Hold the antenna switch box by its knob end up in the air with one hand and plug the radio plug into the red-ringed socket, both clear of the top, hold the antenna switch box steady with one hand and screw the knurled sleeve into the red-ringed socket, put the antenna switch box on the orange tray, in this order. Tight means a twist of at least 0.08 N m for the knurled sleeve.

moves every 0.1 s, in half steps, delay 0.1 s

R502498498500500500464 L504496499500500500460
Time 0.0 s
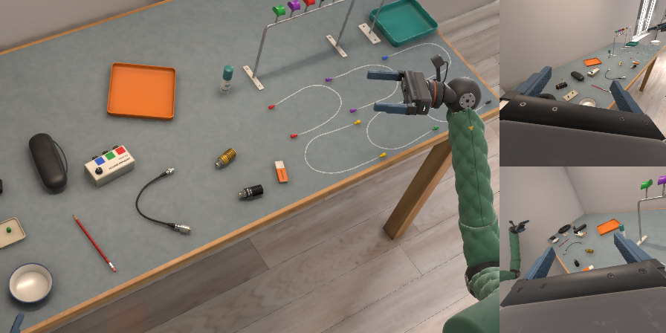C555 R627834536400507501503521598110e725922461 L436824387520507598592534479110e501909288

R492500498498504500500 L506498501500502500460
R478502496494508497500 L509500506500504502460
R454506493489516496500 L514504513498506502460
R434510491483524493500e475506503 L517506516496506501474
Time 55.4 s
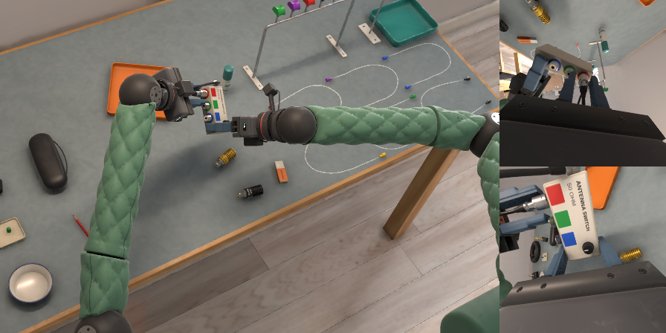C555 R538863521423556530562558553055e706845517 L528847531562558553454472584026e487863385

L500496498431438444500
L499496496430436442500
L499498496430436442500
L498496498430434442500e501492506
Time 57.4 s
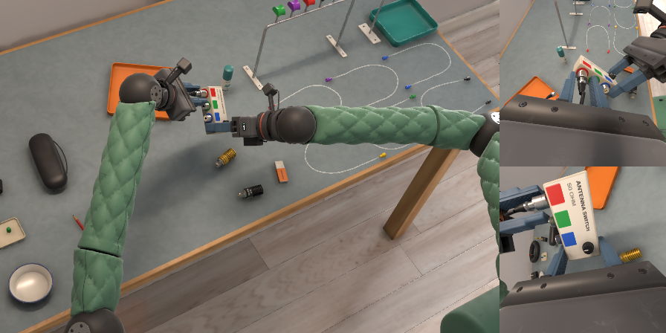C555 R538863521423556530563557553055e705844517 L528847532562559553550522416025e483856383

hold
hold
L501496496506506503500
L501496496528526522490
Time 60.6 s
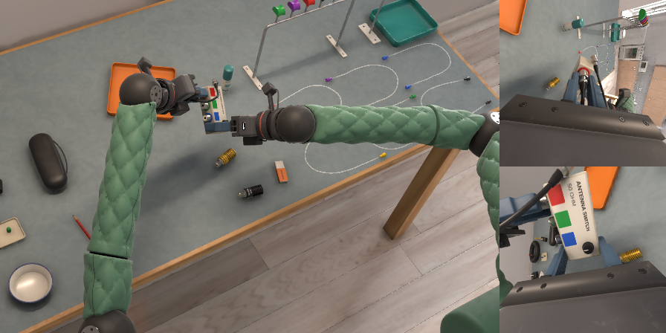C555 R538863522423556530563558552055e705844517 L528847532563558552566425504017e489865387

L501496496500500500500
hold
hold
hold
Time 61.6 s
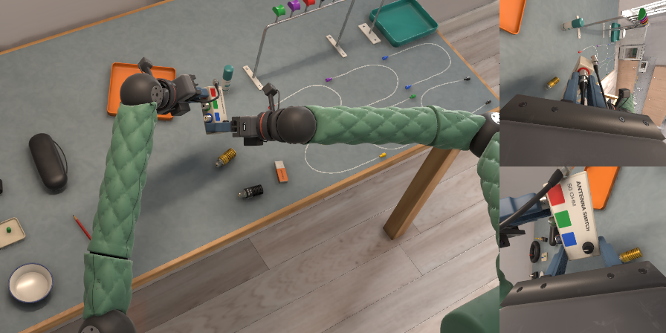C555 R538863522423556530563558552055e705845517 L529847531563558552566425504017e489865387

L496498499481480484509
L494498499463464468500
L496496497446448453500
L498496498435438447500
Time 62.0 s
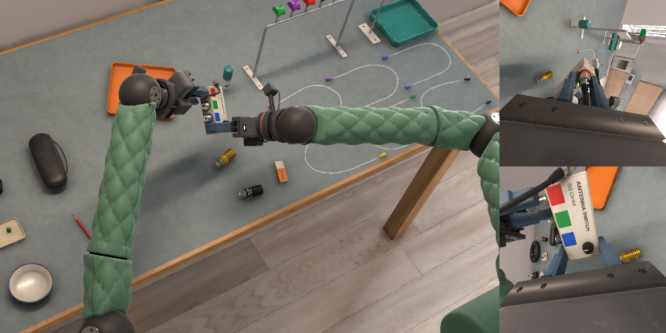C555 R538863521423556530562558553055e706845517 L528847532562558553549419531026e489865386

L500496498430436442500e502492509
L501496496430436442500
L501496496430436442500
L501496496430434442500
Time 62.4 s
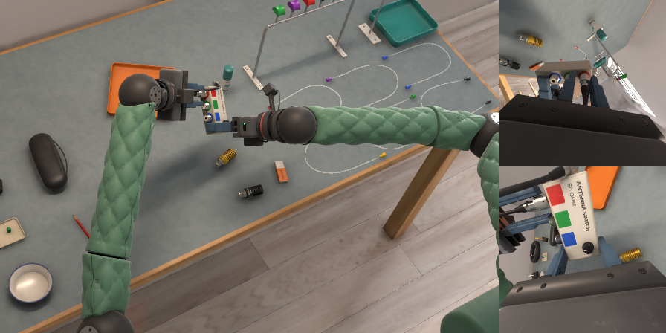C555 R538863521423556530562558553055e706845517 L528847532562558553488440579026e488864386

L498496498431436444500
L498496498430436442500e502494509
L501496496432438442500
L499496496431436444500
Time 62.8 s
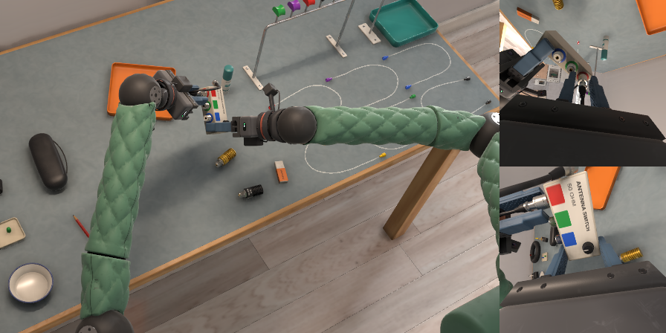C555 R538863521423556530562558553055e706845517 L528847532562558553435500576026e488864386

L499496496429436444500
L500496498446450455500
L500498498474476477500
hold
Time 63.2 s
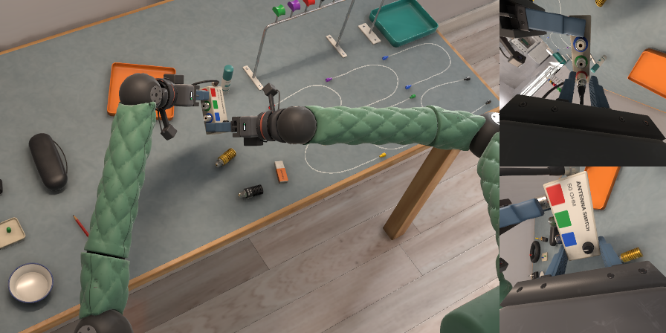C555 R538863521423556530562558552055e705845517 L528847532562558553422553534026e487863386

hold
L501496496500500500485
hold
hold
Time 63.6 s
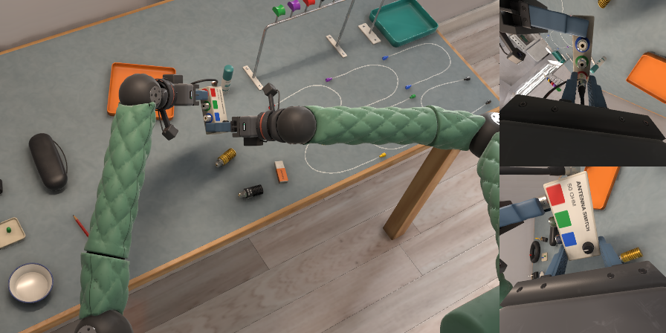C555 R538863521423556530563558552055e705845517 L528847532562558553422554533017e487863386

L498496498
L498496498516514513500e504496509
L498496498542538535492
L498496498558554548500
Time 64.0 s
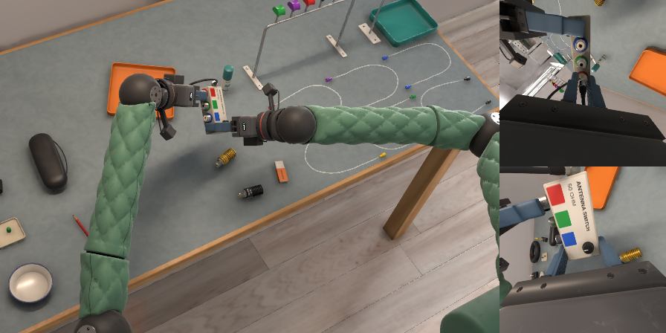C555 R538863522423556530562558552055e705845517 L528847532562558553422544543017e487863385

L498498498563558553500
L501496496565560553500
L501496496565560553500e508502510
L501496496565562555500
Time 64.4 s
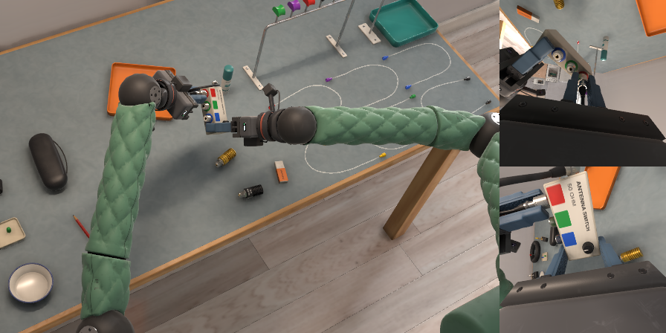C555 R538863521423555531562558553055e706845517 L528847532562558553443486581017e488864386

L501496496565560555500
L501498494563560553500
L501498494565562553500
L501498494565562555500e508502510
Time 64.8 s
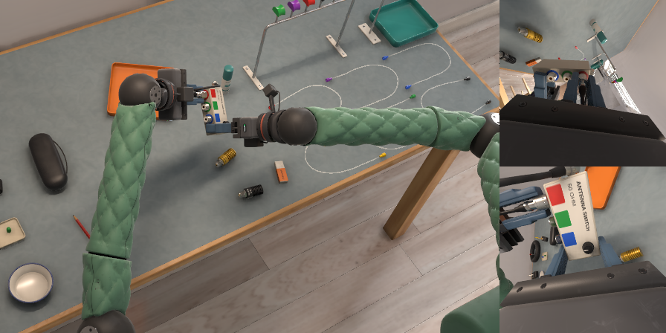C555 R538863521422555530562558553055e706845517 L528847532562558553497434575017e488865386

L503498496565560555500
L501498494565560553500
L501500494563560553500
L501500496549548542500
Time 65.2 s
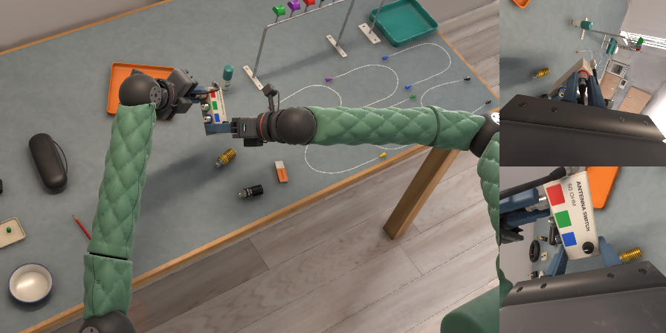C555 R538864521423556530562557553055e705845517 L528847532562557553553419525017e489865386

L501498496524524521500
hold
L499500496
L499500496500500502500
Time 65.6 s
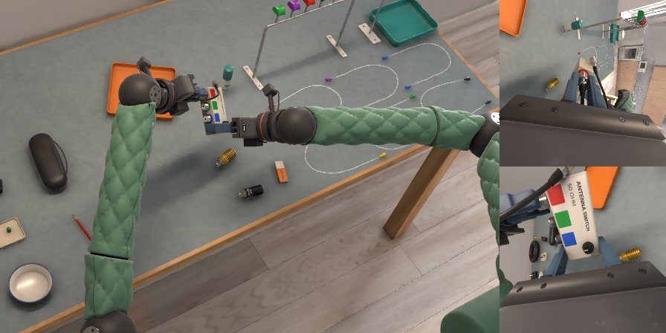C555 R538864521423556530563557553055e705845517 L528847532563557553566425503017e490866387

hold
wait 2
L501496496500500500500
hold
hold
